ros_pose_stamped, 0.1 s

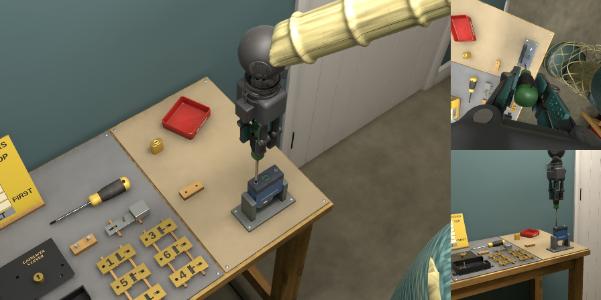R 511 240 294, 1 -1 -100, -93 -37 0, 31. Camera -180 530 1262, 57 -18 -80, -31 -95 0
pose: {position: {x: 0.5109, y: 0.2398, z: 0.2937}, orientation: {x: 0.829, y: -0.560, z: 0.004, w: 0.000}}
gripper: {position: 0.0311}

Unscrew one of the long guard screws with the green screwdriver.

pose: {position: {x: 0.5107, y: 0.2388, z: 0.2905}, orientation: {x: 0.930, y: -0.367, z: 0.000, w: 0.000}}
gripper: {position: 0.0168}
